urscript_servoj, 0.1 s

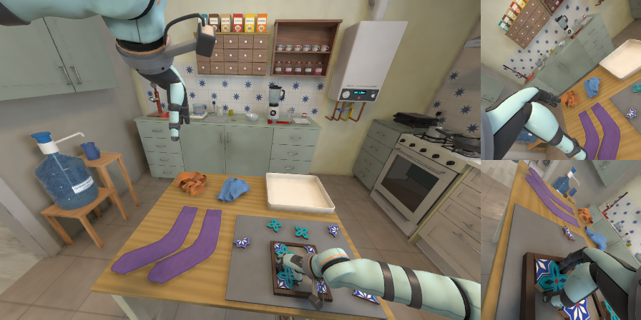R joints 30 70 -53 125 50 -53 52, 403 -209 33, 1 0 -100, 84 54 0, 45, tips 13 11 105, 17 67 105, 4 70 105. L joints 141 55 -87 93 135 -104 101, 463 68 526, 0 0 -100, -100 0 0, 81, tips 13 10 103, 18 -89 104, 3 -90 105. Torso joints 267. Base. Camera 149 -4 622, 87 -13 -48, -13 -99 2
servoj([0.5296, 1.2214, -0.9225, 2.1815, 0.8792, -0.9304, 0.9042]) # right
rq_move(113) # right
set_thumb([0.013, 0.011, 0.105]) # right
set_index([0.017, 0.067, 0.105]) # right
set_middle([0.004, 0.070, 0.105]) # right
servoj([2.4576, 0.9603, -1.5233, 1.6291, 2.3564, -1.8203, 1.7546]) # left
rq_move(0) # left
set_thumb([0.013, 0.010, 0.103]) # left
set_index([0.018, -0.089, 0.104]) # left
set_middle([0.003, -0.090, 0.105]) # left
set_torso([0.267])
set_base([0.000, 0.000, 0.0000])

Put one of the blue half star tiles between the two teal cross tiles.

servoj([0.5418, 1.2363, -0.9167, 2.1970, 0.9016, -0.9408, 0.9095]) # right
rq_move(116) # right
set_thumb([0.013, 0.013, 0.105]) # right
set_index([0.017, 0.066, 0.105]) # right
set_middle([0.004, 0.068, 0.105]) # right
set_base([0.000, 0.000, 0.0002])
